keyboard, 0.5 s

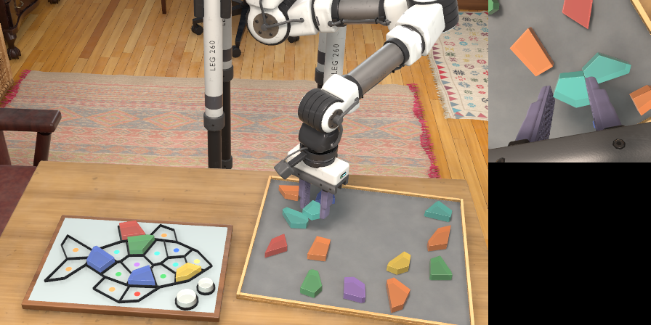R 138 868 1020, 1 100 1, -77 0 64, 36. Base. Camera 946, 0 60 80, 100 0 0

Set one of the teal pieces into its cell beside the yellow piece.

> a120 f2 s43 q40 x8
